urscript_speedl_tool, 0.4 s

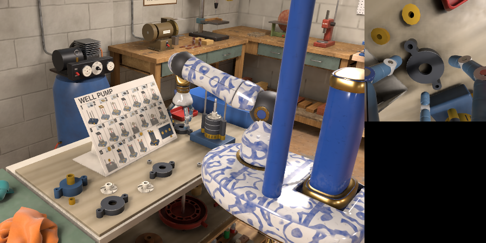R 28 679 1559, 1 100 0, 98 -1 -19, 88, tips 0 -52 147, 45 26 147, -45 26 147. Base. Camera 737, 2 40 92, 100 -4 0

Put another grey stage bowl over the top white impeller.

speedl(in_tool([0.000, 0.002, 0.044, 0.00, 0.00, 0.00]), a=5)
rq_move(98)
set_thumb([0.000, 0.000, 0.000])
set_index([0.000, 0.000, 0.000])
set_middle([0.000, 0.000, 0.000])
set_base([0.000, 0.000, 0.000])
